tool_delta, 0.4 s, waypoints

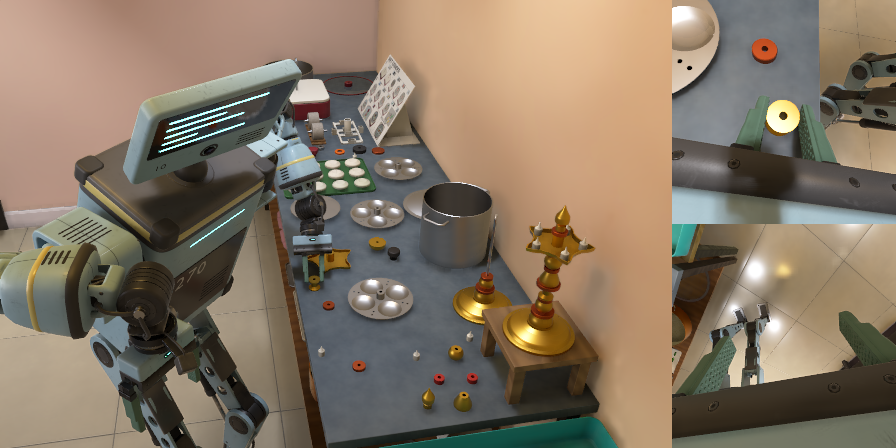R -266 787 725, 0 100 0, -54 0 -84, 110. L -62 1134 1491, 6 69 -72, -100 1 -7, 32. Base. Camera 1169, 0 54 84, 100 0 0

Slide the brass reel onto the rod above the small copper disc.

L518498482500500500468 B500500500
